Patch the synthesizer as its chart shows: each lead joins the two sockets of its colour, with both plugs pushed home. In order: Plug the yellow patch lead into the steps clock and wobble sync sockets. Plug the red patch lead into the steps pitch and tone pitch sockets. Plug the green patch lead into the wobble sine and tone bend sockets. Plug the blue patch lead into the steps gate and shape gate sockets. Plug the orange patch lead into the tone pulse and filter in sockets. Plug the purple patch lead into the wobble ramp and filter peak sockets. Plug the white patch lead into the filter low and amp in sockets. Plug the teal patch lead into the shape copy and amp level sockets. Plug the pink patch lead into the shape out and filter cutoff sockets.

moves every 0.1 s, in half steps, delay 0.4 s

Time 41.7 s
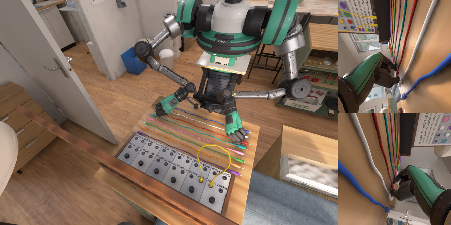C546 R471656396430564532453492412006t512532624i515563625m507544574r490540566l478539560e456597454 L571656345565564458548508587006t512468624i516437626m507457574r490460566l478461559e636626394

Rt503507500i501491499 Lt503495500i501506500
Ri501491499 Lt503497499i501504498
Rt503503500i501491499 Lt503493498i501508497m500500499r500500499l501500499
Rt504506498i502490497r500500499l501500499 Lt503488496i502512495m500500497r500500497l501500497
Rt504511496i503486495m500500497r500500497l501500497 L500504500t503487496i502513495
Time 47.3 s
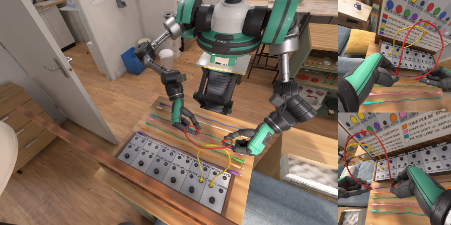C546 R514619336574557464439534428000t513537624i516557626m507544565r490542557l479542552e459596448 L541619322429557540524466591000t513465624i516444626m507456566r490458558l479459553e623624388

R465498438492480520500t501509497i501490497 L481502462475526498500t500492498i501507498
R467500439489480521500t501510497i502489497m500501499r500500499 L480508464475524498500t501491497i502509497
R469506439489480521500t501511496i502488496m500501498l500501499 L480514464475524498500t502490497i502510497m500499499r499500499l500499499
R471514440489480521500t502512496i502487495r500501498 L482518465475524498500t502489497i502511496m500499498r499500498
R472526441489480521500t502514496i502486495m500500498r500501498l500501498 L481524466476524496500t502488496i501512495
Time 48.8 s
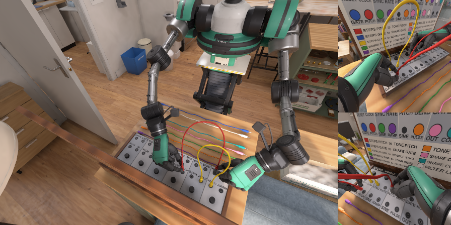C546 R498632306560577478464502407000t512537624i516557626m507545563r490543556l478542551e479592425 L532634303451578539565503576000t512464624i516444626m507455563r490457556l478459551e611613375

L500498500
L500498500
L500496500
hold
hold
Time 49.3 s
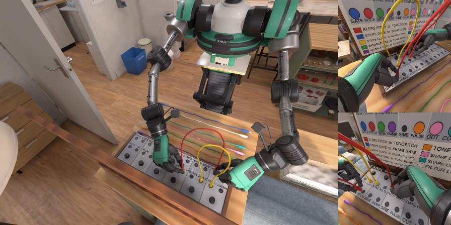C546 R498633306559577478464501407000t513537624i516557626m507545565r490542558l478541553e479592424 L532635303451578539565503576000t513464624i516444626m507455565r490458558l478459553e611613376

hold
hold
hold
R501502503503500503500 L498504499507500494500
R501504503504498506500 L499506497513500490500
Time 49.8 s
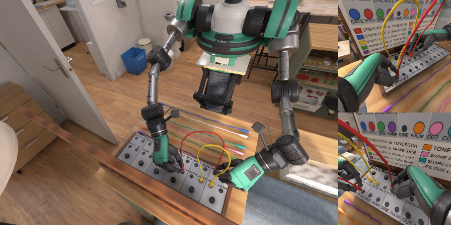C546 R498633306559577478464502407000t513537624i516557626m507545566r490542558l478541553e479592424 L532634303451578539565503576000t513464624i516444626m507455566r490458558l478459553e611613375

R502506501 L498508499509500493500t502493498r500500501
R500506500501500503500 L500508500m500500501
R500506500 L500506500
R500506500 L500506500
R502506501 L500506500
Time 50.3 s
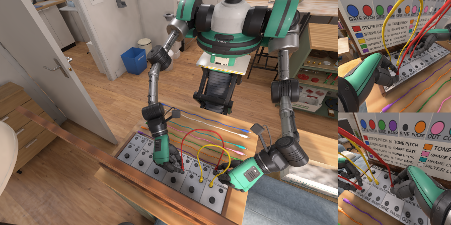C546 R498634307558579480464502407000t513537624i516557626m507545566r490542558l478541553e480592424 L532635303454578543565497576000t513464624i516444626m507455566r490458558l478459553e609611374

R499506502
L500504500
Rt501508498i501492497l501500501 Lt502492498i501507498
Rt501509497i501490497l501500500 Lt502491497i501508497m500500499r500500499
Rt502511497i502489497m500500499r499500499 Lt501490497i501509497m500500498r500499498l500499499
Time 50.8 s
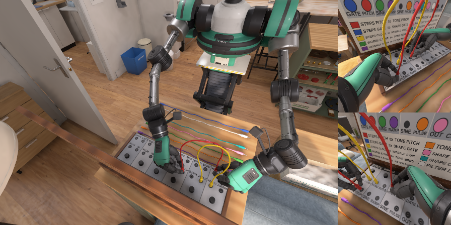C546 R499635307557580480464502407000t513537624i516557626m507545566r490542558l478541553e481592424 L532637303454577544565495576000t513464624i516444626m507455566r490458559l479459553e609610374

Rt502512496i502488496m500500498r499501498l500501498 Lt501489496i501511496m500500497l500499498
R500502500t501513496i502487495 Lt502488496i502512496r500499498
Rt502514496i502486495m500500498 Lt502487496
R500506500 L499506502
R500508500r500500499 L499508502
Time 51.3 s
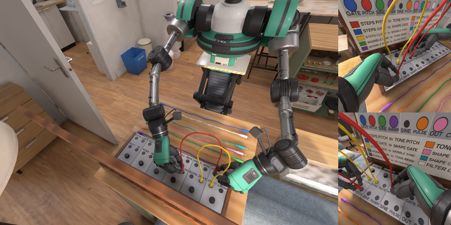C546 R499636307557580480464502407000t513537624i516557626m507545566r490542558l479541553e480592424 L532637303454577544565495576000t514464624i516444626m507455566r490458558l478459553e609610374

R502512501 L500510500
R501512498 L500512500
R501514498 L500512500
R501510498 L500512500
L500510500
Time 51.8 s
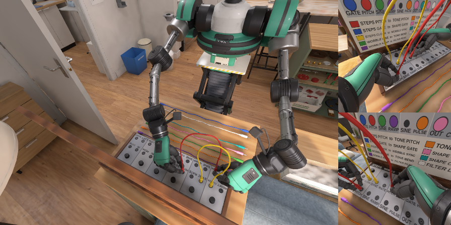C546 R499636307557580480464502407000t513537625i516557626m507545563r490543556l478542551e481592424 L532638303454577543565496576000t514463624i517444626m507455563r490457556l478458551e609611374

hold
hold
hold
hold
R499504502496500494500t501511496i502489496e490504509 L501502503498500504500t501490497i501510496
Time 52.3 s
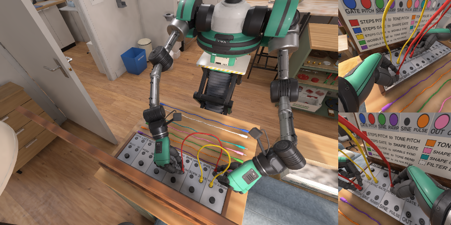C546 R499637307557580480464502407000t513537625i516557626m507545563r490543556l478542551e481593423 L532639303454577543565496576000t514463624i517444626m507455563r490457556l478458551e609611374

R498498504492500488500t500504499i501496499 L503496503495500507500t500496499i500504499
R499492502493500491500t500499500i500501500 L503490503496500505500t500501500i500499500
R502486501 L499484502i500499500
R504482500t501498500i500501500 L498480504t501502500i500499500
R503482499t501498500i500502500 L498482504t501502500i500498500
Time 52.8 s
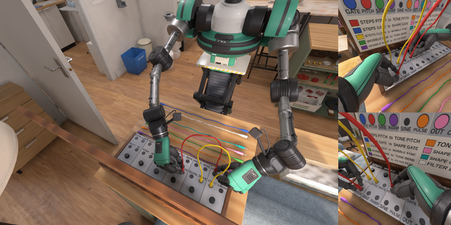C546 R498637307559577478464501407000t513537625i516557626m507545563r490543556l478542551e480593425 L532638303452577543565498576000t513464624i517444626m507455563r490457556l478458551e610612375

Rt501495499i499505499m500500501r500500501l500500501 Lt501503500i500497500
Rt501497500i499504499m500500502r500500503l501498503 Lt501502500i500496500m500500502r500501502l500501501
Ri499502499m499499507r500499503l500499503 L500500500t501501500i499497499m500501505r500500504l500500503
Rt501500500m499499504r500498506l501498505 Lm500501504r500502506l501502505
Rt501501500i500499500m500497505r500499504l500499503 Lm500503505r500501503l500501503
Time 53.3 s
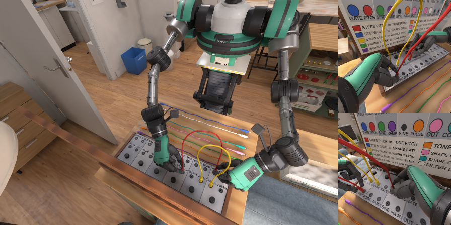C546 R499634307561575476464500407002t513534625i516559626m507545563r490543556l478542551e479593425 L532635304451577541565500576002t513466624i517442626m507455563r490457556l478458551e610612375

Rm500499504r500500504 Li499500500m499502504r500500502l501503504
Rr500500502l500500502 Lr500502503
Rt500504500i500497500m500502504r500499504l501500503 Lt501497500i500502500m499498504r500501505l501501504
R502500501t501505500i501495500r500499503 L501500503t501496500i501504500
Rt501505500i501495500 Lr500500502
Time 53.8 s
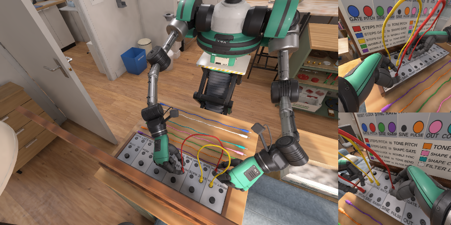C546 R499633306561575476464500407005t514532624i515562625m507542570r490541562l478539556e479593425 L532635304451577542565500576005t514468624i516438625m507458569r490459562l478460556e610612375

Rt500505500i501494500 L501500503499500502500t500496500i500504500
R499500502t500505500i501495500 Li500504500
R499502502t500502500i500496500 L500502500t500497500i500504500
R500504500t500505498i500495498m500500499r500500499 L500504500t500501500i500501500
R500510500t500509496i501491496m500500497r500500497l500500497 L500510500t500496498i500504498r500500499l500499499
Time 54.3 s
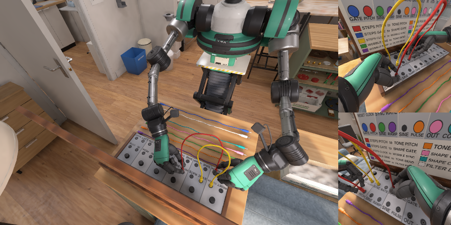C546 R499634306561575476464500407000t515536625i516558626m507544574r490540566l479539559e479593425 L532635304451577542565500576001t515464624i516441625m506456574r490460566l479462560e610613375

R500514500t501513495i502487495 L500516500t500491497i501508497m500500497r500500497l500500498
R500520500t501514496i503486496m500500497r500500497l501500497 L500518500t501489496i502510496l501500497
R500524500m500500497r500500497l501501498 L498524499r500500497l501500497
R499528497m500500497l501501498 L497528497m500500497r500500497
R500528496i500486495m500500497r500500497l500500498 L497530497t499490497i501509497m500500497r500500497l501500497
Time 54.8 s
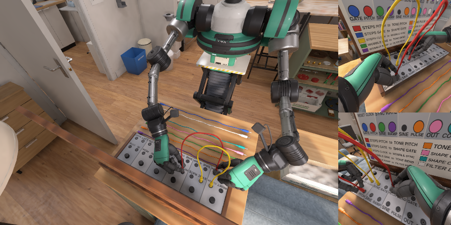C546 R499634307561575476464500407000t515538625i516555626m507544573r490540565l479539559e479593425 L532635304451577541565501576000t515463624i516444625m506456574r490460566l479461560e610613375

R497528497m500500497r500500497l500500498 L500528496r500500497l500500498
R496522498 L502526496t498490497m500500497r500500497l500500498
R497522503t500514495m500500497r500501497l500501498 L503520499m500500497l500499498
L502520501r500499497l500499498
R499522502m500500497l500501498 L499520502m500500497
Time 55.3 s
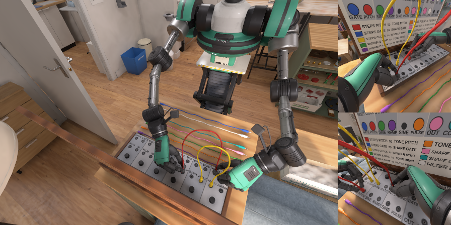C546 R499636306562575475464499407000t517539625i517554626m507544568r490540560l479540554e481594425 L532637304450576541564502576000t517462624i517445625m506456569r490460561l479461555e610613375

R499520502 L499518502
R499514502m500501498r500501499l500501499 L499512502m500499497r499499499l500499499
R497508501 L500506500502502496500
R498506499 L500504500
Rr499501499 Lt498491497r500499499l500499499
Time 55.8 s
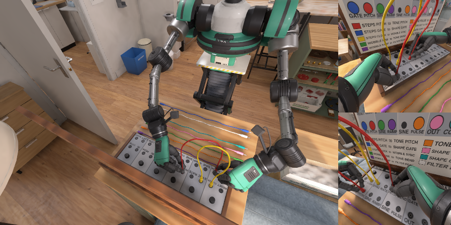C546 R499636307562575475464498407000t516539625i516555626m507544564r490541557l478541552e480594425 L532637304450576541564502576000t517462624i517444625m506456566r491459558l479460552e610613376

hold
hold
R487500505r500501500 L509500495t499492497i501509497r500499500
R478492512t500510497i502489496m500499502r500500501l501499501 L519492491t500497499i501504499
R477476523t500501499i501498498m500499507r501497503l501498503 L528474490t500501500i500499500r500501500
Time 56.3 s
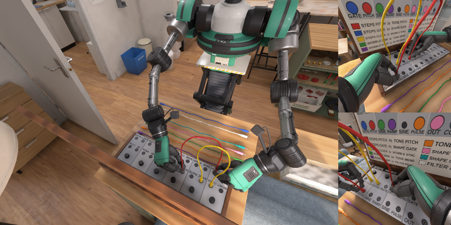C546 R499635306562575476464499407000t516539625i516555626m507545563r490542556l478542551e480594425 L532637304451577541565501576000t516462624i516444625m506455563r490458556l478459551e610613375

R485460537501500503500t499493500i499508500m500497508r500498505l501497506 L532456502499500497500t501504501m500500501r500501501l500500501
R511454563502500505500t500489500i499510500m500499509r500498508l500499505e433488552 L533446531496498494500t500508501i499492501m500500502r500502504l501502503
R532460585503500508500m500499504r500500507l500499503 L537448556491498490500t500507501i499493500m500501507l501502505
R540472597504500510500t500496500m500500502l500500502 L543462563488496482500t499506501m500501504r500501507l500501503
R538482596507500514500m499501502 L545478558486496477500m500501507l501502503
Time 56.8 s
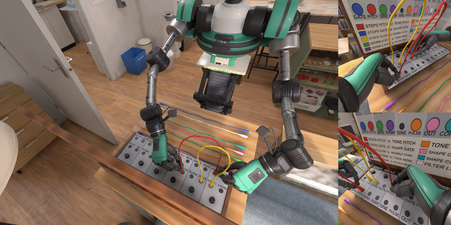C546 R496632309561575476464500407000t516541624i517553625m507544567r490541558l479540553e473594430 L537634302451577542565500576000t516460623i517445625m506455563r490458556l478458551e613612374

R525490586511502520500l500500502 L536492539485496474500m500501505r500500504l500501504
R508494575515502528500 L524496521484496472500m500500505r500500502
R477496562517502533500e476468521 L515498511484496472500r500500502l500499503
R449496550517502533500l501500501e477464519 L511498509482494471500m500500502
R438498546517502533500 L511500511482494471500
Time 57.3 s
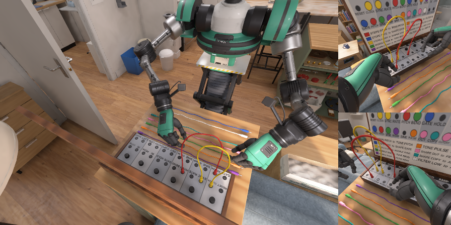C546 R503625330554581478463499407007t515531624i516562626m507543573r490540566l478539558e459592444 L547624314460586532562499578006t515468625i516438625m506456569r490460563l478460555e626617380

R438500546518502535500 L508504512481494473500
R443506544518502535500 L506510511481496473500
R448512541518502535500 L505518513482496471500
R450522542518502535500 L505524513482494471500
R448528543516504535500 L505530513484494472500
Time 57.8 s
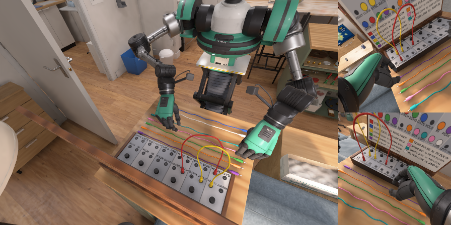C546 R495624347528595488460501408007t515531624i516563626m506544575r490540566l479539559e453585452 L552624317484598515557497582007t515469625i516437625m506457574r490460566l479461559e631615380

R447534545516504535500e493492512 L505534513483494473500
R444538546516502535500e492490514 L507536516481494473500
R443544548516502535500e493498517 L508542516482494471500
R443548548514504534500 L507546514482494471500
R453544541513504527500 L506542511485496479500
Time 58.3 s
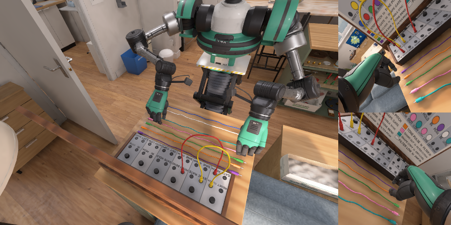C546 R479629360496600504456501410007t515531624i516563626m506544575r490540566l479539560e450582455 L555629320510599498552497585007t515469625i516437625m506457574r490460566l479461559e632615379

R466532529509502519500 L505532509489498485500
R483518515504500510500 L502516505495498491500
R496506505
L500500500
hold
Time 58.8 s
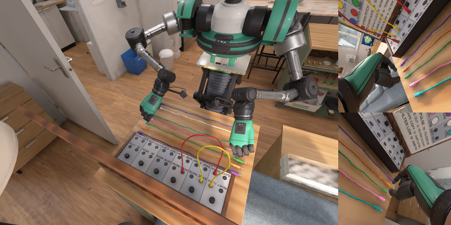C546 R463640373467593518453500412007t515531624i516563626m506544575r490540566l479539560e448582460 L558640323534592482547500588007t515469625i516437625m506457574r490460566l479461559e631616381

hold
hold
L500500500
L500502500
hold
L500500500
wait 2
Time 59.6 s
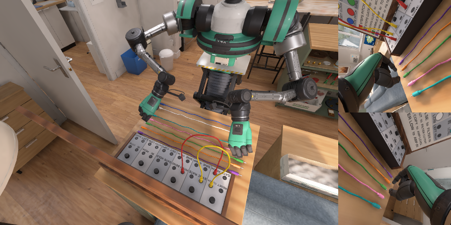C546 R461643375463591519453500412007t515531624i516563626m506544575r490540566l479539560e448583461 L558642324538591481546500589007t515469625i516437625m506457574r490460566l479461559e630617381

R500502500503500508500 L500500500496500494500
R500504500505502515500 L501502503490500487500
R503506499506502522500 L501508503485500483500
R503510499509502525500 L501510503482500480500
R503514499510502528500 L501514503481500477500
R503518499509502530500 L501518503482500475500
R503524499507502529500 L501526503482500475500
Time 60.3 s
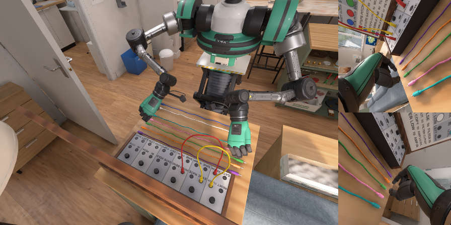C546 R461643375458588521453499412007t515531624i516563626m506544575r490540566l479539560e449583458 L559643324542588478546501589007t515469625i516437625m506457574r490460566l479461559e630617381

R503530499508500527500 L500532500483502478500
R503538499506500522500e526518468 L502538501487502484500
R502542501503500514500e521516476 L501542503491500490500
R500534500501500507500 L499536502496500494500
R500524500 L500524500
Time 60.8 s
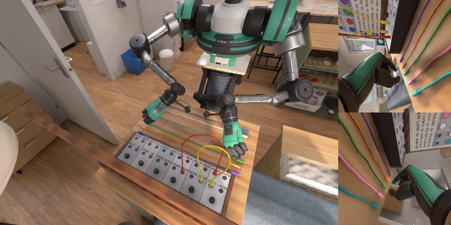C546 R460648375436571530452494413007t515531624i516563626m506544575r490540566l479539560e456588447 L560648324560571463547506588007t515469625i516437625m506457574r490460566l479461559e625618381

R500512500 L500512500
hold
R499506502501500498500t504499501 Lt503501500
Rt505499501 Lt504502500
hold
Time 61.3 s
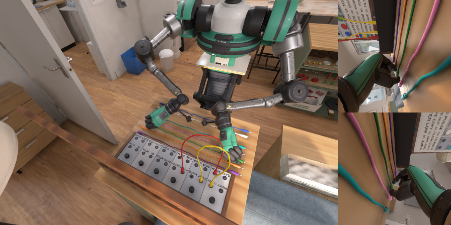C546 R460655375430564532452492412007t513531624i516563626m506544575r490540566l479539560e459591443 L560656323565564459548508587007t514469625i516437625m506457574r490460566l479461559e623620382

Rt506499501 Lt505502501i499500501
Rt507498501 Lt504500500i499499500
R499506502 Lt503495499i500504499m500500499r500500499l500500499
Rt508498500i500499499 Lt504501501i500501500m500499500r499500500l500501500
Lr500500501
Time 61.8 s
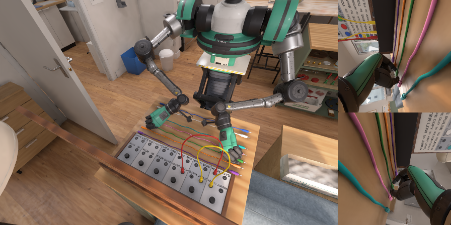C546 R461655375430564532452492413007t512532624i515563626m506544575r490540566l479539560e460591443 L560656323565564459548508587006t512469624i516437625m506457574r490460566l479461559e623620383

Rt509497500 Lt505502501i500498500r500500501
Ri499501500 Lt505501501i500501500
Rt504502501i500498501 Lt504496500i501505500
Rt503502501 Lt503495500i500504500m500501500
Rt503503501i501496500 Lt503495500i501505500
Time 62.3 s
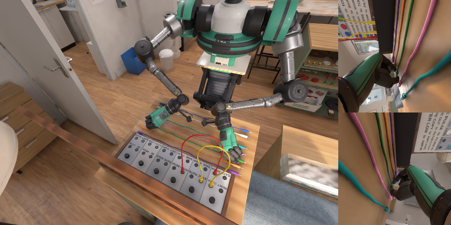C546 R460655375430564532452492413006t512532624i516562625m506544575r490540566l479539560e460591443 L560656323565564459548508587006t512468624i515438626m506456574r490460566l478461559e623620383

Rt503505501i501493500 Lt503495500i501506500
Rt503505500 Lt503495500i501506500
Rt503507500i501492500 Lt502498500i500503499
R499506502t503508500i501490499 Lt502494498i501507497m500500499r500500499l501499499
Rt503503499i501492498 Lt503489496i502512495m500500497r500500497l501499497
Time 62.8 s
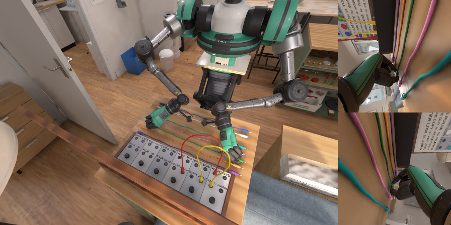C546 R461655375430564532452492413004t512533625i515561626m506544575r490540566l479539560e460591443 L560656323565564458548508587001t513464624i516441626m506457574r490460566l478461560e623620383

Rt503506497i502489496m500500499r500500499l500500499 Lt504487496i503514495
Rt504511496i503485495m501500497r500500497l500500497 L502504501t503488496m500500497r500500497
Rt504514495i503483494 Li502514495m500500497r500500497l500500498
Rm500500497r500500497 Li502514495m500500497r500500497l500500498
Rt503513496i503483494m500500497r500500497l501501498 Lm500500497r500500497l500500498
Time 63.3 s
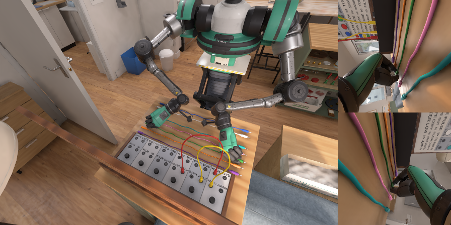C546 R461655375430564532452491413000t512536625i516558627m506544575r490540566l479539559e460591443 L560656323565564458548508587000t513463624i516442626m506457572r490460564l479460557e623620383

Rm500500497l501501498 Lm500500497r500500497l500499498
Rm500500497r500500497l501501498
Rm500500497r500500497l500500498 Lm500500497r500499497l500499498
hold
R499504502m500500497r500501497l500500498 L500502500m500500497l500499498
R499498502 L500496500
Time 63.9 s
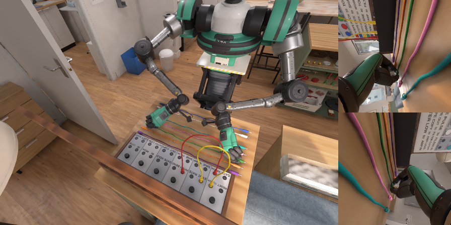C546 R461655375430564532452491413000t513538624i516558627m506544569r490540561l479540555e459591443 L560656323565564458548508587000t513462624i516442626m506456567r490460560l479460554e623620383

R499492502m500500497l500501498 L500490500m500499498r499499499
R499488502 L500484500t502490497i502512496
R502482501499500497500t501509497i501488496m500501498r499501499 L499482502501500503500t502494498i501508497r500498499
R504480500495500491500t501506498i501491497r499502500 L498482504503500508500t501495499i500507498m500500501r500499500l500500501e507492494
R505478498491502485500m500500501r499501501l500500501 L497480503507498516500m500500502r500500501e510492496
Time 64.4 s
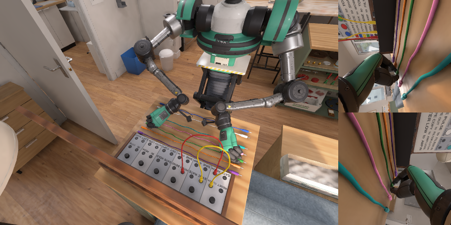C546 R461655375430564532452492412000t513537624i516557627m506544565r491541557l479540552e459591443 L560655323565564459548508587000t513463624i516443626m507456564r490459557l478458551e623620382

R505476498489502480500m500499502 L496476500509498521500i501506498r500500502l501501502
R503474499486502477500t502509498i501492498r500500502l500500502 L496472500511498526500m500500502
R501472498484500472500 L499470502514498529500
R502468496481500468500 L503468499515498532500
R505466493479502467500 L502466494516498535500
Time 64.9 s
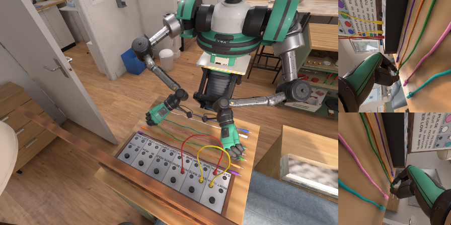C546 R462650374436571529451491413000t513536625i516556626m506545564r490542557l478541552e457589446 L559651324559571461547509588000t513464625i516443626m507455564r490458557l478458552e625619381

R506466492481502468500 L506466492516498535500
R506468490481502468500e482480534 L507466488516498535500
R509468489481502468500e484484533 L507468488514498534500
R512468486481502468500e487490531 L505468489514498534500
R512472486481502468500 L505468489514498534500e526492504
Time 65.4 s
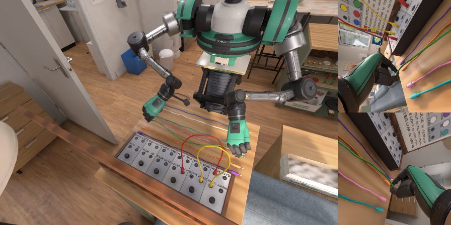C546 R464642372461591514448490415000t513536625i516557627m506544565r490542559l478541553e450585458 L558642323533591474542510590000t513464625i516443626m507455566r490458558l479459553e633618382

R513472484481502468500 L505470489516498535500
R518472483481502466500 L503472488516498535500
R518474482483500467500 L503474488517498533500
R519476480486502466500 L500474489519498532500
R520478478489504465500 L498478488523498529500
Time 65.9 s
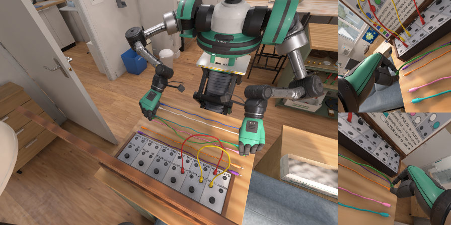C546 R468634368489599496443491418000t513536625i516557627m506544565r490542559l478541553e447582466 L558634321502599488537510592000t513464625i516443626m507455566r490458558l479459553e639616384

R523478477491504464500t501508497m500500501 L496480490525496528500
R523480475494504463500 L493478491526494526500
R526482474494504463500 L490480492527494524500
R530484474496504464500 L487484495527494524500
R535484473496506464500 L481484499529494525500t501493498r500501501
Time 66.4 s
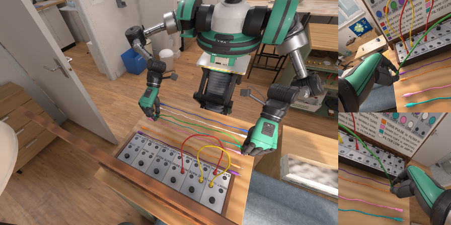C546 R474628362518597484440498420000t513536625i516557627m506544565r490542559l478541553e446582469 L557628319476597505534503594000t513464625i516443626m507455566r490458558l479459553e641617385

R540486471496508464500e506506481 L475486503529492525500
R543488468496510464500 L472488506527490524500
R551488467495510465500 L466488510525490523500
R561488462495512465500 L454488518525490523500
R573492459492512466500 L440490525524488525500
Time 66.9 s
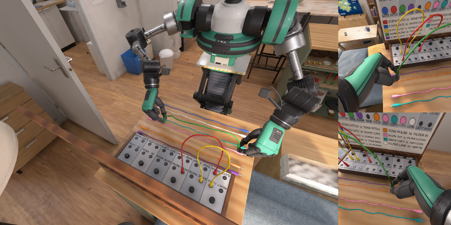C546 R483623354549584478439515423000t513536624i516557627m506544566r490542559l478541553e447584466 L552623318454584528529485594000t513464625i516443626m507455566r490458559l479459553e635618383

R568492461493510471500 L442494526519488521500
R555496471493508480500t501508498i502491497 L451496523513492516500
R535496482496506490500e511508483 L470496516507496509500
R516498493e503498493 L488498508502498505500
hold
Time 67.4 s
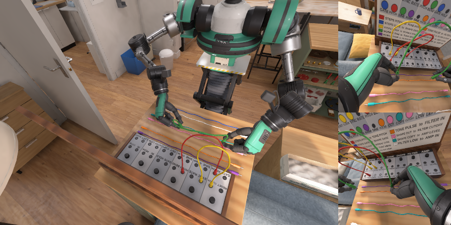C546 R500619344570563468439531427000t513536624i516557627m506544566r490542559l478541553e451589458 L539619323433563540525469592000t513464625i516443626m507455566r490459559l479459553e626622385

hold
hold
hold
hold
R493500486497494503500 L495498491494506498500
